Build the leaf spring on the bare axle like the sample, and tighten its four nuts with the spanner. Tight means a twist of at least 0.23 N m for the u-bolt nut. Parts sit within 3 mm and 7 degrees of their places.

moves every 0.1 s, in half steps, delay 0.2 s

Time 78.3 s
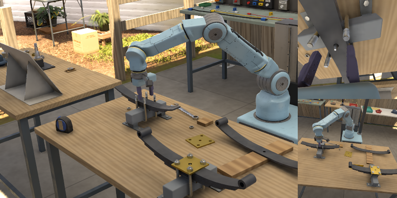C522 R477672692501600500423501436052e557601690

R542488461500502500500
R563496444
R577498433500502500500
R578500431
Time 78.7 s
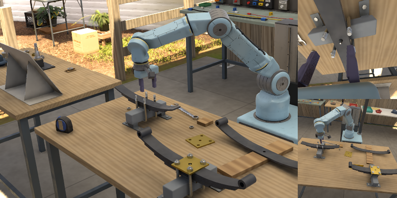C522 R486666685501600499422500437056e565595687

R578500431500502500500
R580500430
R581500432500502500500
R580500430
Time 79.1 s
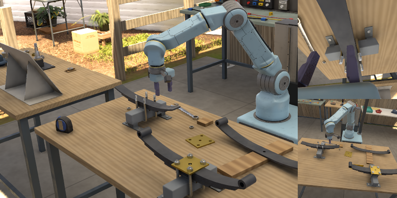C522 R503666669500600500422500438056e579587682

R580498430500502498500
R578498431500502498500
R578500431500502500500
R580500430500502500500
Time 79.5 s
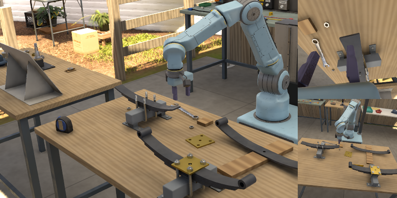C522 R518666656500600500421500439056e591583680

R578498431
R580500430500502500500
R580500430
R580500430500502498500
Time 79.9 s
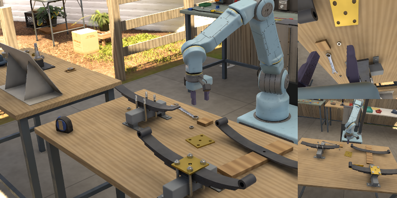C522 R538666639500600500420500440056e601580678

R580500430500502498500
R580500430500502500500
R580498430
R578500431500502500500
